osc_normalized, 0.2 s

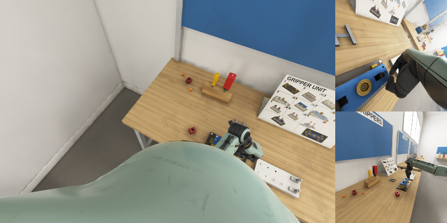R 424 -321 67, -22 3 -98, 19 -98 -7, 0, tips 22 41 129, 25 64 132, 8 55 76, -13 51 67. Base. Camera 95 16 942, 49 12 -86, 24 -97 0

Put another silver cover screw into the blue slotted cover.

[0.002, 0.000, -0.016, 0.000, 0.000, 0.000, 1.00, 0.000, 0.000, 0.000, 0.000, 0.000, 0.000, 0.000, 0.000, 0.000, 0.000, 0.000, 0.000, 0.000, 0.000, 0.000]
